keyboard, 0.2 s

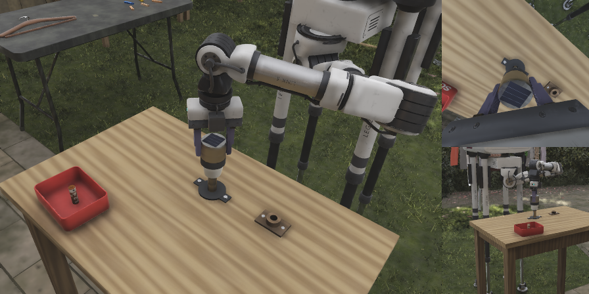R 2 509 658, 0 100 0, 99 0 14, 57. Base. Camera 637, 2 61 79, 100 -4 0

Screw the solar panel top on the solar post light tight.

> e23 x10
